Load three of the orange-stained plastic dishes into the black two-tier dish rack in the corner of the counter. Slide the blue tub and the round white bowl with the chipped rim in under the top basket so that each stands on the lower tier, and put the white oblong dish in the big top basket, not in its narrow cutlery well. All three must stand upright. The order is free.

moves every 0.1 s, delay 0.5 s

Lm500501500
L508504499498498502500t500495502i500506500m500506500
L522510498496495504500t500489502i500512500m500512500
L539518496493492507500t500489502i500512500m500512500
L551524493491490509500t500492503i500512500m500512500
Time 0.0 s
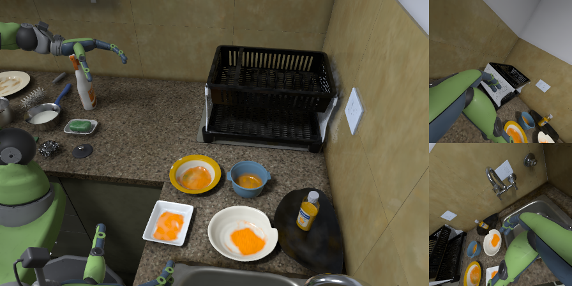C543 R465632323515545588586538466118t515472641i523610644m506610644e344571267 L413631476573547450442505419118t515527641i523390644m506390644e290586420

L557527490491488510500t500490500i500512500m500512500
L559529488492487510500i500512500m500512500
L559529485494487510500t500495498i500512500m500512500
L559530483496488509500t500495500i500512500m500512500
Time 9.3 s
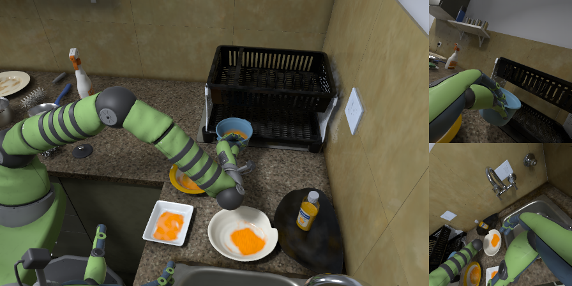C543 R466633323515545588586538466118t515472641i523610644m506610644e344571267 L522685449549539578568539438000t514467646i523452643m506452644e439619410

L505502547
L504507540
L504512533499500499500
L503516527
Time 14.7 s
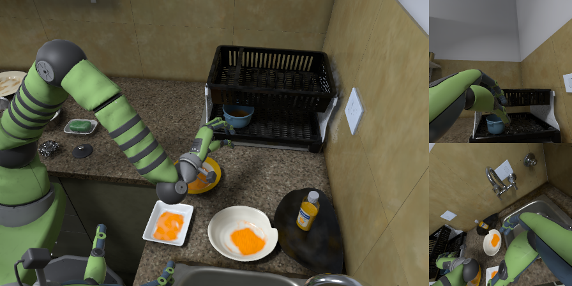C543 R466633323515545588586538466118t515472641i523610644m506610644e344571267 L510660424564548560506575434024t515479647i523440644m506439644e416590408

L482530456511514515500
L482534457512515514500
L481538457512515514500
L481542458513515514500
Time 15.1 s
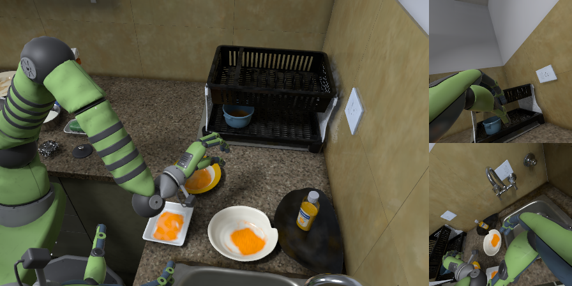C543 R466633323515545588586538466118t515472641i523610644m506610644e344571267 L504664406564554555477581447024t515479647i523440644m506439644e411586403

L480545458513514513500
L479547459513514512500
L481542464512513511500
L484534472509510509500
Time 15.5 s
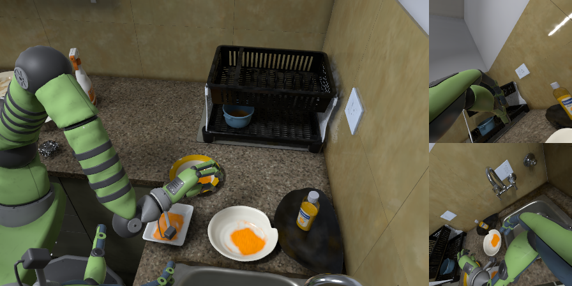C543 R466633323515545588586538466118t515472641i523610644m506610644e344571267 L499674393563557552457582461024t515479647i523440644m506439644e411588397

L490521483506506506500
L495510493502503503500
hold
hold
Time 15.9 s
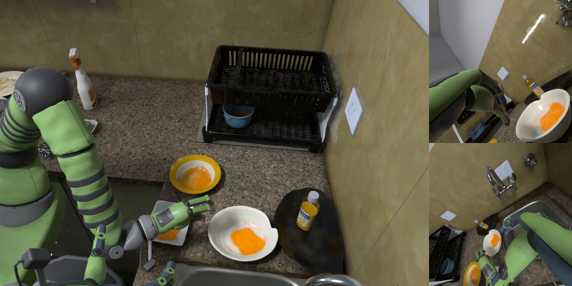C543 R466633323515545588586538466118t515472641i523610644m506610644e344571267 L493690378563559550440578483024t515479647i523440644m506439644e413594386

hold
hold
hold
hold
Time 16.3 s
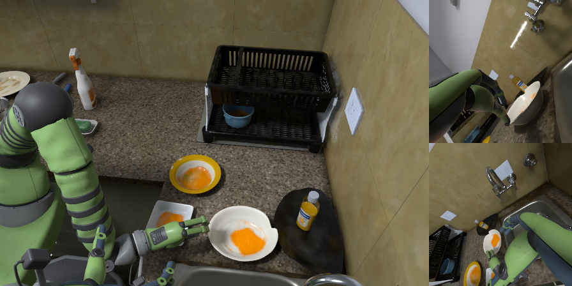C543 R466633322515545588586538466118t515472641i523610644m506610644e344571267 L490697372562560550434575493024t515479647i523440644m506439644e415598380

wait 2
L506509503
L512519505
L517528506
L518529506
L515525505
L511519504
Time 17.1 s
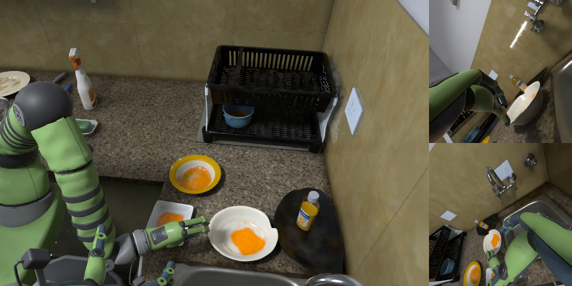C543 R466633323515545588586538466118t515472641i523610644m506610644e344571267 L490697372562560550434574493024t515479647i523440644m506439644e415598380

L506510503500500499500
L502504502
hold
hold
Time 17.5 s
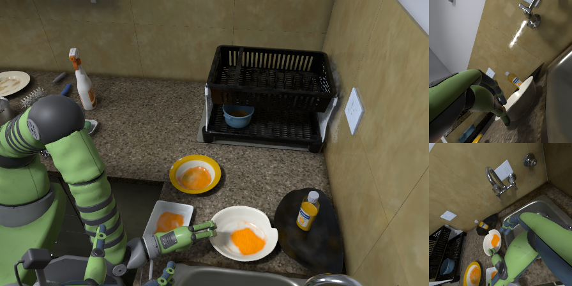C543 R466633323515545588586538466118t515472641i523610644m506610644e344571267 L495707373562560550434574492024t515479647i523440644m506439644e420604378

L500499500500501500500t500497500i500503500m500503500
Lt500495500i500505500m500505500
L500499500t500495500i500505500m500505500
L500498500t500495500i500506500m500505500
